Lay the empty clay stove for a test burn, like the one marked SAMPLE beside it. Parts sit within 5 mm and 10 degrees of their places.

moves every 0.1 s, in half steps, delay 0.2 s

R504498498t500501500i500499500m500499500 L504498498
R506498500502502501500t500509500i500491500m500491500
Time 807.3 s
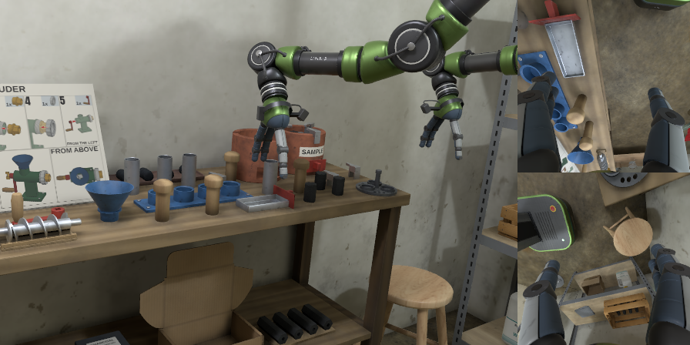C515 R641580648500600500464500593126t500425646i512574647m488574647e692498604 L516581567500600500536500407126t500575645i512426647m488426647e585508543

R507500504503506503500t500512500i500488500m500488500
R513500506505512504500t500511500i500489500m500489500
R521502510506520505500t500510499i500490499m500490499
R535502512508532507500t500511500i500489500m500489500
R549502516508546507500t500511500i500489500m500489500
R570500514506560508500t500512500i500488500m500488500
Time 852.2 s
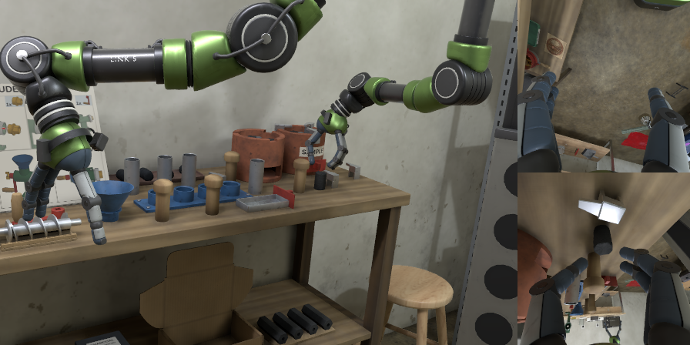C515 R555595640481591464584496446046t500468645i512531646m488531647e622527575 L436581453500600500584500445126t500575645i512426647m488426647e505507474

R503508500
R503518500
R503532500
R502540501t500504500i500496500m500496500
R502538501t500512500i500489500m500488500
R503528500t500512500i500489500m500488500
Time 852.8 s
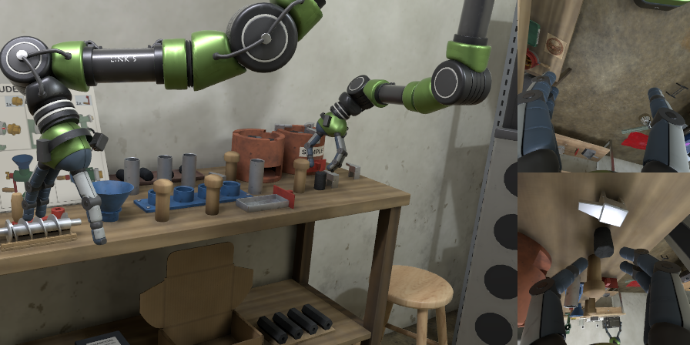C515 R555597640481591464584496446046t500468645i512531646m488531647e621527576 L436581453500600500584500445126t500575645i512426647m488426647e505507474

R503516500t500501500i500499500m500499500
Rt500506498i500495499m500495498
Rt500511496i500492498m500492497
Rt500516494i500487496m500487496
R503498500t500514495i500489497
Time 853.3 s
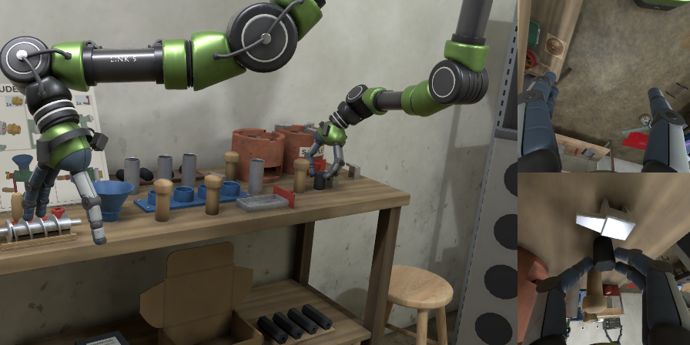C515 R555603640481591464584496446029t500477645i512523646m488522647e621527578 L435581453500600500584500445126t500575645i512426647m488426647e505507474

hold
Rt500512496
R503498500
R503490500
R502476501
R496452502
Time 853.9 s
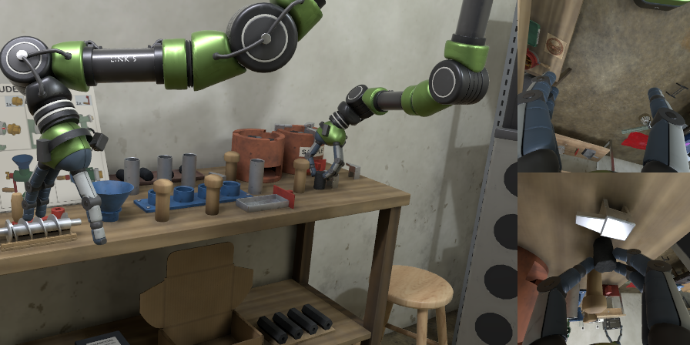C515 R555603640481591464584496446024t500480644i512521646m488521646e621527577 L436581453500600500584500445126t500575645i512426647m488426647e505507474

R486430507
R463410515501496498500
R437398527501492496500
R414390529500488494500
R403388527495488496500
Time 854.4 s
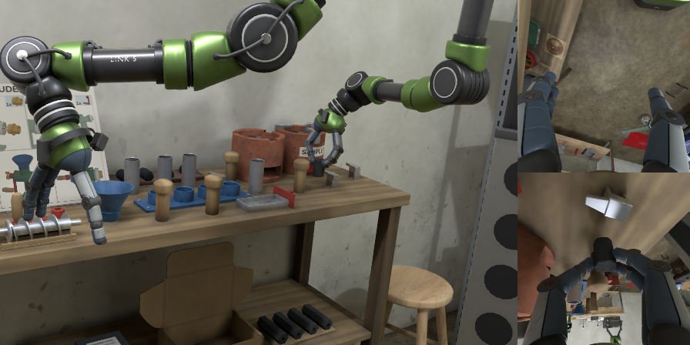C515 R551590641482592464585496447024t500480644i512521646m488521646e619527579 L436581453500600500584500445126t500575645i512426647m488426647e505507474

R394394522493488499500
R388404522492486501500
R381438527493488502500
R379472532497490503500
R392500533502494504500
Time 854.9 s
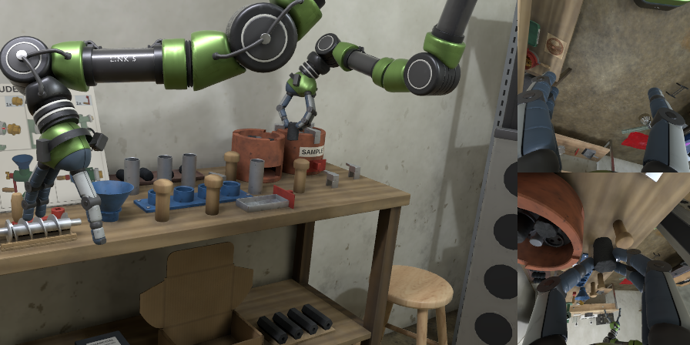C515 R528567647488591460589492456024t500480644i512521646m488521646e603522597 L435581453500600500584500445126t500575645i512426647m488426647e505507474

R413512527505494504500
R445514518
R468510512
R488504505
R496500502502500501500
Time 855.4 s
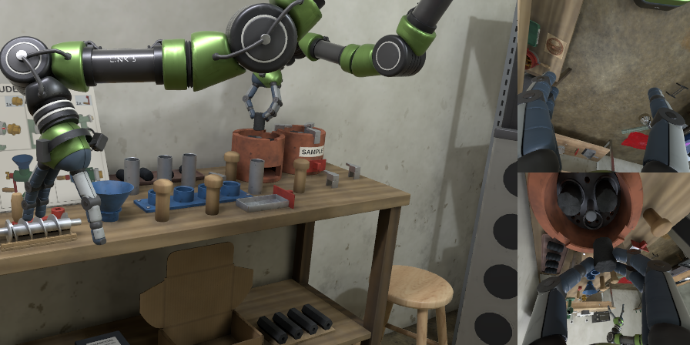C515 R507567653488591459592494460024t500480644i512521646m488521646e590515607 L435581453500600500584500445126t500575645i512426647m488426647e505507474

hold
hold
R503500500
hold
hold
hold
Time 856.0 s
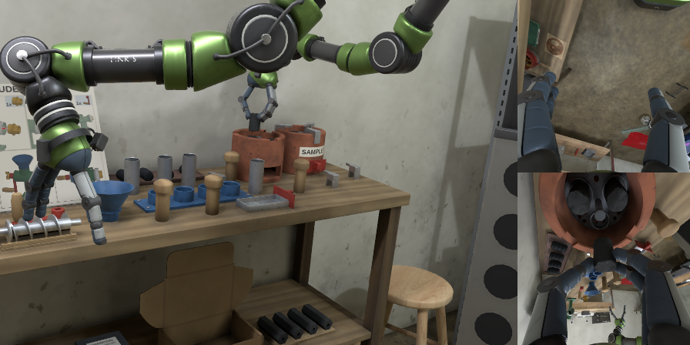C515 R505568654488591460592495460024t500480644i512521646m488521646e590515607 L435581453500600500584500445126t500575645i512426647m488426647e505507474

R506498500
hold
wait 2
R502508501503500500500
R502520501
R502538501i500489496
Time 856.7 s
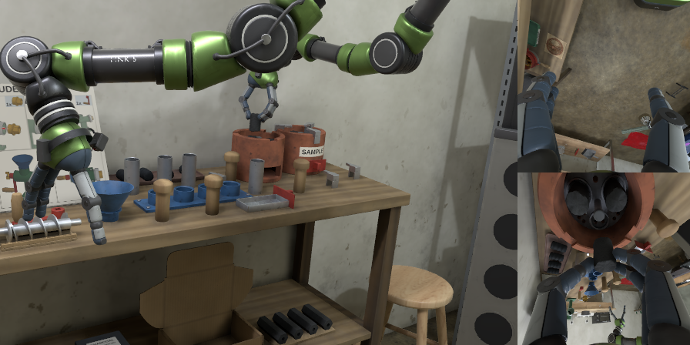C515 R506568654488591460592495460024t500480644i512521646m488521646e590515607 L436581453500600500584500445126t500575645i512426647m488426647e505507474

R504554501
R504564501
R504566501
R502558501503502500500
R502544501
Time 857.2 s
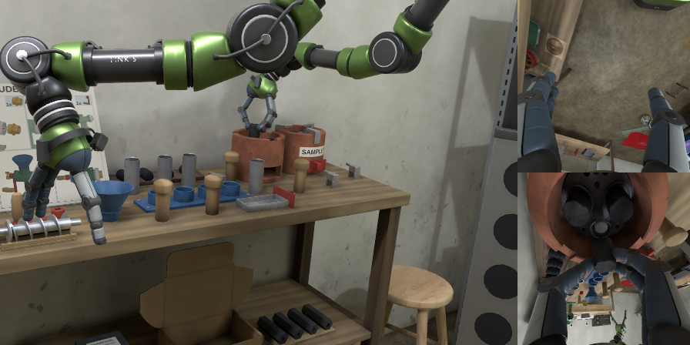C515 R506578654488591461592495460024t500480644i512520646m488520646e589514608 L435581453500600500584500445126t500575645i512426647m488426647e505507474

R503530500
R503520500
hold
R503504500
hold
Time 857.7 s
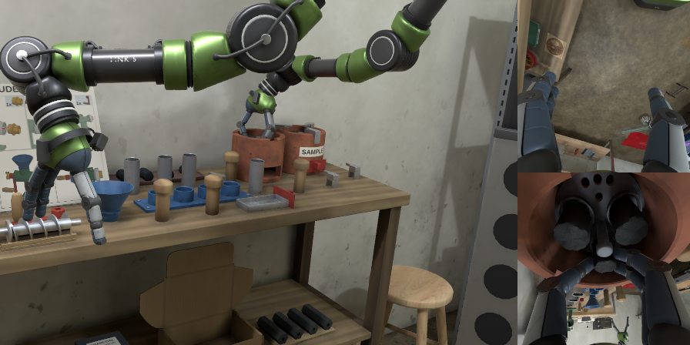C515 R506587654488592462591495459024t500480644i512520646m488520646e588514609 L435581453500600500584500445126t500575645i512426647m488426647e505507474

hold
Rt500506498i500494498m500494498
Rt500501500i500500501m500499500
Rt500498500i500501500m500502500
Rt500497500i500503500m500503500
Rt500498500
hold
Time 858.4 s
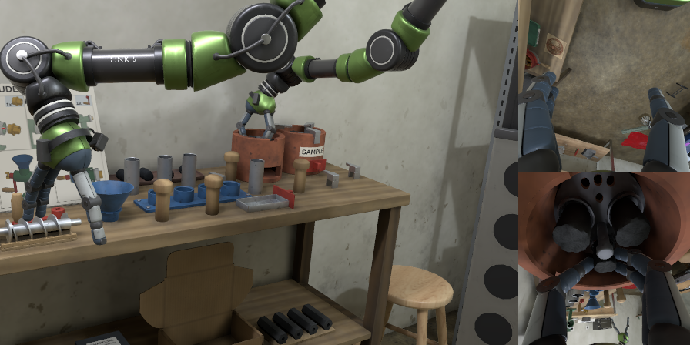C515 R506587654488592462591495459028t500478644i512522646m488523646e588513609 L435581453500600500584500445126t500575645i512426647m488426647e505507474

hold
Rt500498500i500501500m500501500
R503492500t500498501
R503484500t500498501i500501501
R503468500t500498501
R504448498
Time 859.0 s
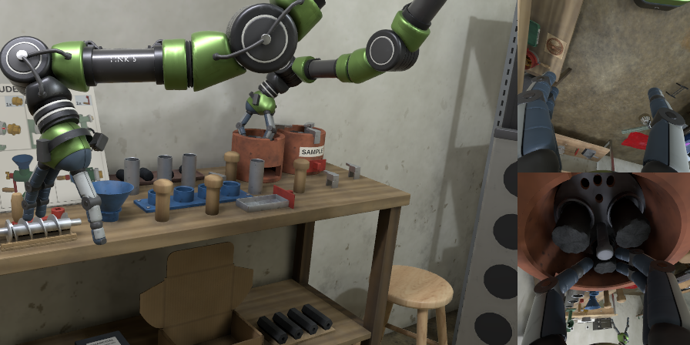C515 R506587654488592462591495459032t500476645i512524646m488524646e588513609 L435581453500600500584500445126t500575645i512426647m488426647e505507474

R514430502501500498500t500491500i500509500m500509501
R533424508504504498500t500484500i500516500m500516501
R564434518511510494500t500486500i500514500
R600452529519516490500
R629468535525520487500
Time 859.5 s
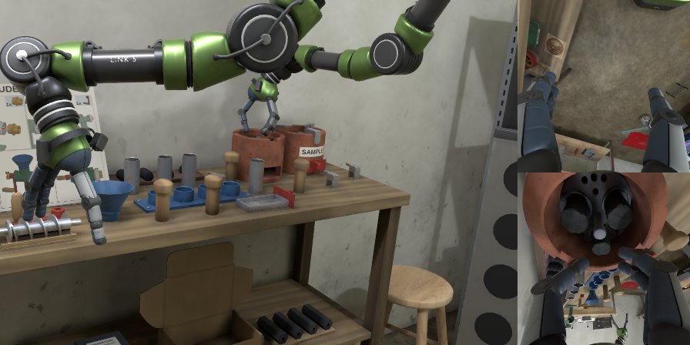C515 R509574655488593464591495458054t500464646i512535647m488534647e593517605 L435581453500600500584500445126t500575645i512426647m488426647e505507474

R646478540527524484500
R650484541527526484500
R650490541527528481500
R649498539524530481500
R649506539524530481500
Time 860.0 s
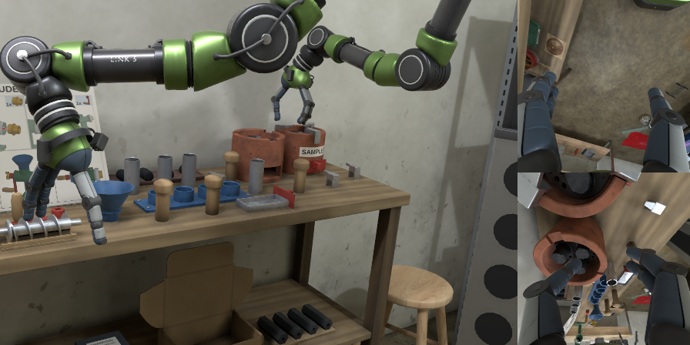C515 R538568663494599484581496442064t500459646i512540647m488540647e609524592 L436580453500600500584500445126t500575645i512426647m488426647e505507474

R644524538521530482500
R636550536520530480500
R619580534517530483500
R597604534513526488500
R574612530511522491500
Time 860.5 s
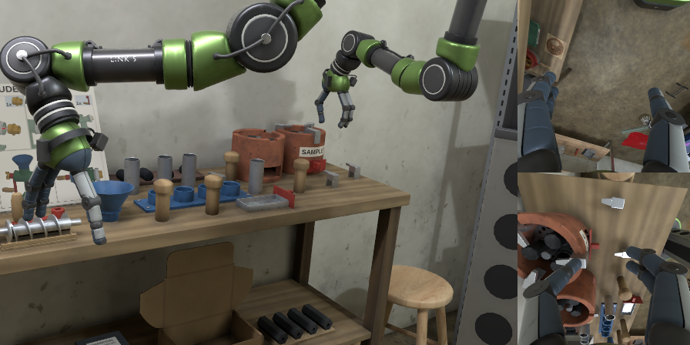C515 R569573672506600501565497424064t500459646i512540647m488540647e619527581 L436581453500600500584500445126t500575645i512426647m488426647e505507474

R554604526508516494500
R537584519507512495500
R524558513506508500500
R515532507
R507514504
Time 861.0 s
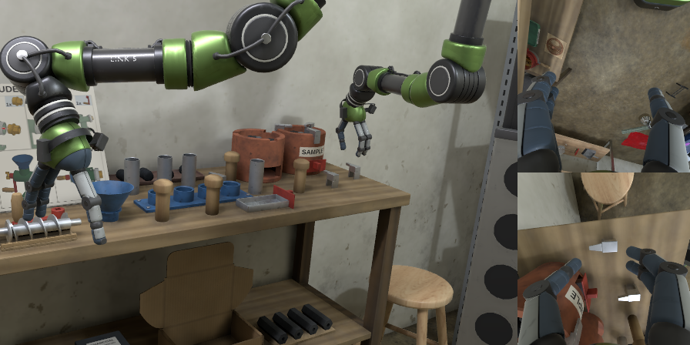C515 R583593678512599506554499416064t500459646i512540647m488540647e620527580 L435581453500600500584500445126t500575645i512426647m488426647e505507474

hold
hold
hold
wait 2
R500500500
hold
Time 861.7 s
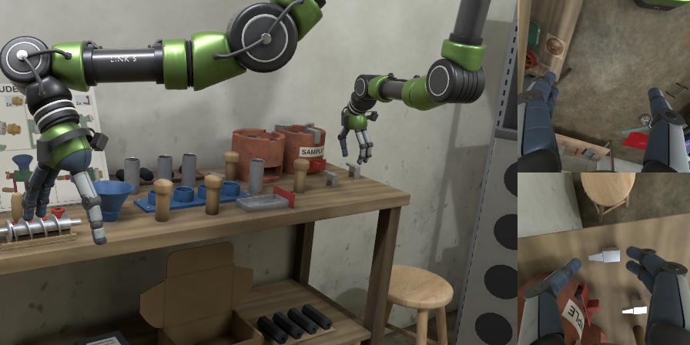C515 R584597679512599507552500415064t500459646i512540647m488540647e620527581 L436581453500600500584500445126t500575645i512426647m488426647e505507474

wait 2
R502506501
R502514501
R502526501
R501532498t500504500i500496500m500496500
R501530498t500511500i500489500m500489500
R501522498t500504499i500497499m500497499
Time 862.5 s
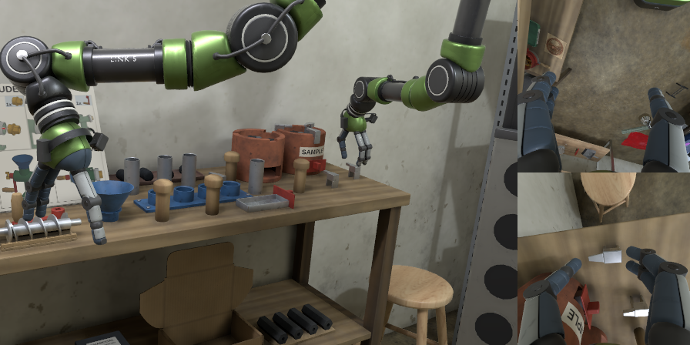C515 R584600679512599507552500415064t500459646i512540647m488540647e619527581 L436581453500600500584500445126t500575645i512426647m488426647e505507474

R503512500t500502500i500498500m500497500
Rt500503499i500497499m500497499
R503502500t500510499i500492499m500492499
Rt500515497i500488498m500489498
Rt500515497m500488498
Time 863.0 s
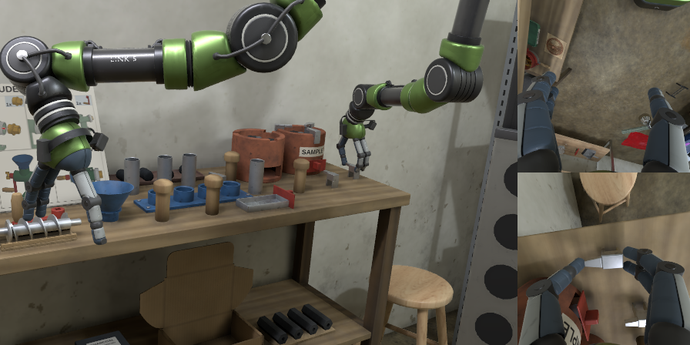C515 R584604679512599507552500415054t500464645i512535647m488535647e619527582 L436581453500600500584500445126t500575645i512426647m488426647e505507474

Ri500488498m500488498
hold
R503498500
R503488500
R501474498
R497448500501496498500
R490422502503490497500
R472394505504472495500
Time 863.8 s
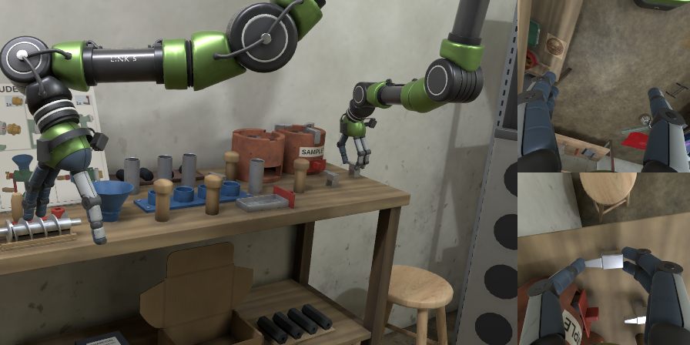C515 R584602679512599507552500415050t500466645i512533646m488533647e619527582 L436581453500600500584500445126t500575645i512426647m488426647e505507474

R451376505507454492500
R432370505507434492500
R418376503505420491500
R408394502499412492500
R399414500496408489500
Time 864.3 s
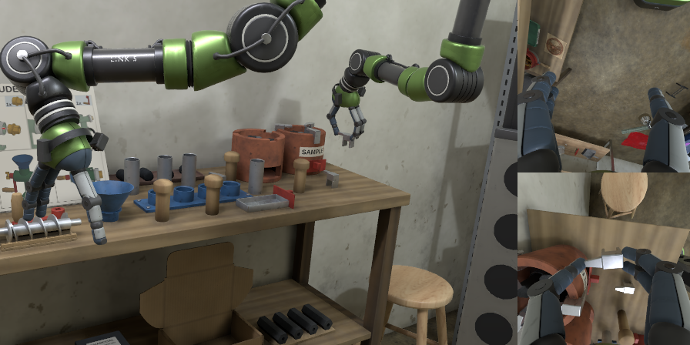C515 R574577680513598516576500435050t500466645i512533646m488533647e619527581 L436581453500600500584500445126t500575645i512426647m488426647e505507474

R394440497494408489500
R389464493492408491500
R390486489492408493500
R390500486494408495500
R394510485493408496500
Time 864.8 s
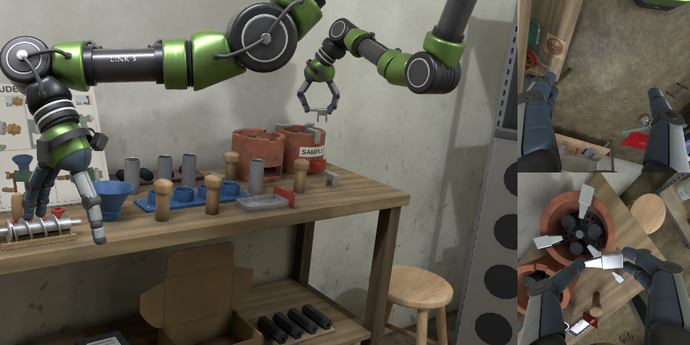C515 R551562679508598521600492500050t500466645i512533646m488533647e610524594 L435581453500600500584500445126t500575645i512426647m488426647e505507474

R397516482491408498500
R405520481490410499500
R412520482492414501500
R428518485492424503500
R445514487493438505500
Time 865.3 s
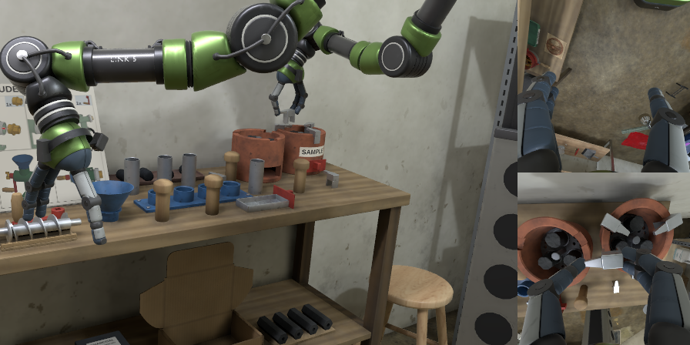C515 R527566676497599517575491565050t500466645i512533646m488533647e596517608 L435581453500600500584500445126t500575645i512426647m488426647e505507474

R464508490495456503500
R480504493497472503500
R490500496
hold
hold
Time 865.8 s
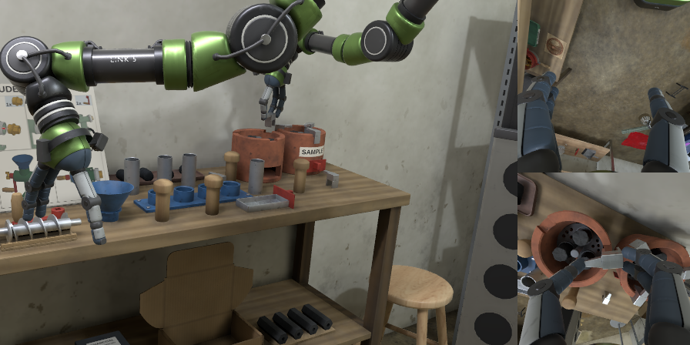C515 R516569673490599510544495590050t500466645i512533646m488533647e586508617 L435581453500600500584500445126t500575645i512426647m488426647e505507474

R503498500500500500500
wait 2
R506502500499502502500
R506508500496502505500
R506520500
R506532500496502505500
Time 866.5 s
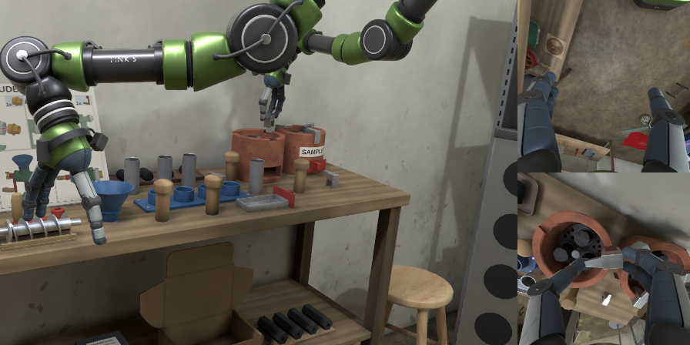C515 R515569673489599510544496590050t500466645i512533646m488533647e585508618 L435581453500600500584500445126t500575645i512426647m488426647e505507474

R504538501
R504538501
R503530500500500500500
R504522498
hold
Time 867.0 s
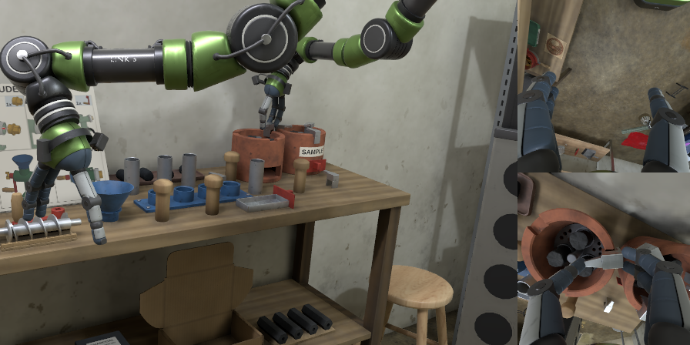C515 R516578673487599507545499589050t500466645i512533646m488533647e585507619 L435581453500600500584500445126t500575645i512426647m488426647e505507474

hold
R503502500
hold
hold
R503498500
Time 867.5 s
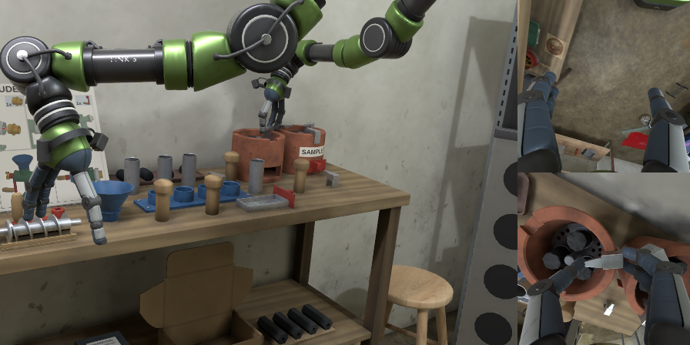C515 R516579673487599508545499589050t500466645i512533646m488533646e585507619 L436581453500600500584500445126t500575645i512426647m488426647e505507474

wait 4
R503498500
hold
hold
hold
R503500500t500507499i500495499m500494499
Rt500499500i500501500m500501500
R504502498t500498500i500502500m500502500
Rt500497500i500503500m500503500
Rt500496500i500504500m500504500
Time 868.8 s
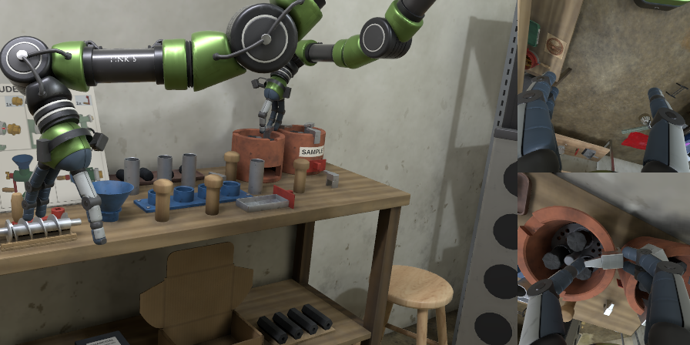C515 R516579673487599508545499589052t500465645i512535646m488535647e585507619 L436581453500600500584500445126t500575645i512426647m488426647e505507474

Rt500497500i500503500m500503500
hold
R501498498t500499500
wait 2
R503492500
R503484500
R506466500
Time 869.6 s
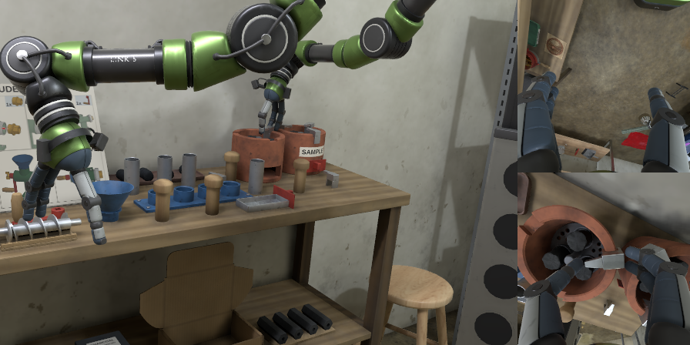C515 R516579673487599508545499589060t500461645i512538646m488538646e585507619 L435581453500600500584500445126t500575645i512426647m488426647e505507474

R508448497t500501500i500499500m500499500
R529448485498504499500t500509500i500491500m500491500
R557464468497510495500t500502500i500498500m500498500
R590494446497518492500t500507499i500495499m500495499
R611518430497524492500t500505500i500495500m500495500
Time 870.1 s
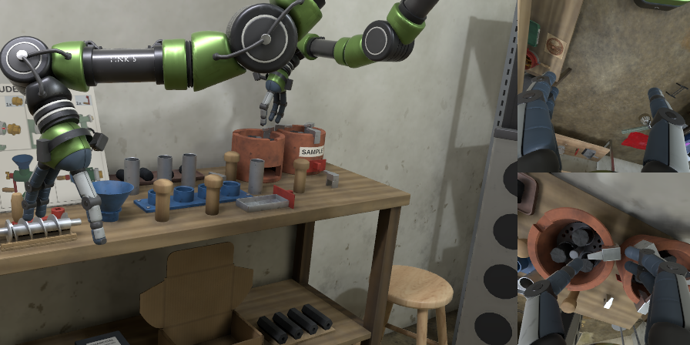C515 R517572673488599508545499589057t500463645i512537646m488537647e587509617 L435581453500600500584500445126t500575645i512426647m488426647e505507474

R621544422495530490500t500504500i500495500m500495500
R619566424495534490500t500504501i500496501m500496501
R614582433495538490500t500500501i500499500m500499500
R611590446495540490500t500505499i500496499m500496499
R603586457495538490500t500501500i500497500m500497500
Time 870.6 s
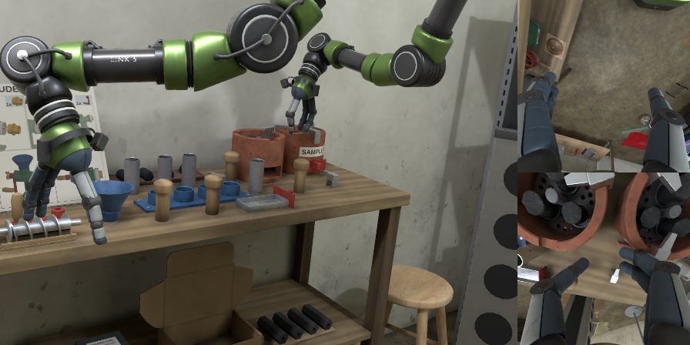C515 R540577658495600506561498579042t500470645i512529646m488529646e605522599 L436581453500600500584500445126t500575645i512426647m488426647e505507474

R591574468497534492500t500505499i500496500m500496500
R571554477497526495500t500499501i500501501m500501501
R549536484498518496500i500500501m500500501
R529520491500510497500i500501500m500501500
hold
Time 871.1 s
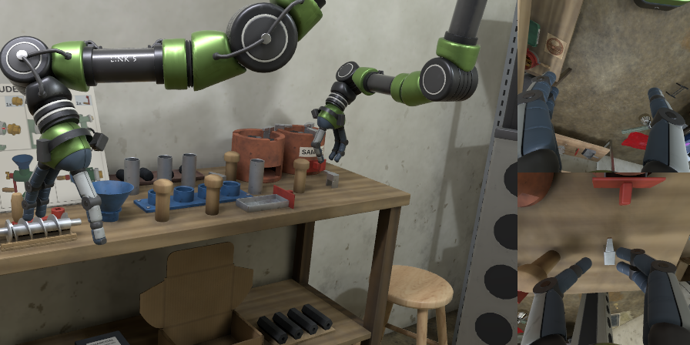C515 R562594648503600503580496559035t500474645i512526646m488526646e617527583 L436581453500600500584500445126t500575645i512426647m488426647e505507474

hold
hold
R503506500
R503514500
R503526500
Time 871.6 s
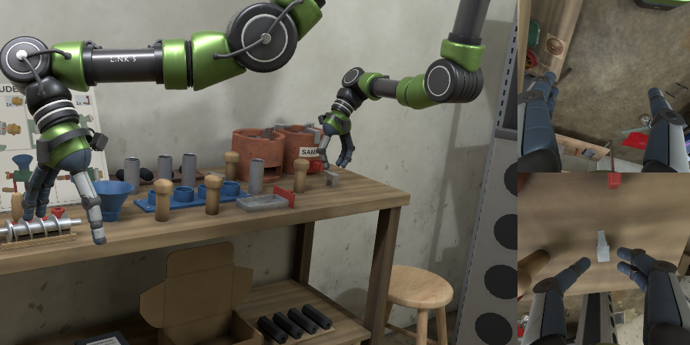C515 R565597647504600503583495556038t500472646i512527646m488527647e619527581 L435581453500600500584500445126t500575645i512426647m488426647e505507474

R503532500t500505500i500496500m500496500
R503530500t500513500i500488500m500488500
R503522500m500488500
R502512501t500503499i500498500m500498500
Rt500506497i500496498m500496498
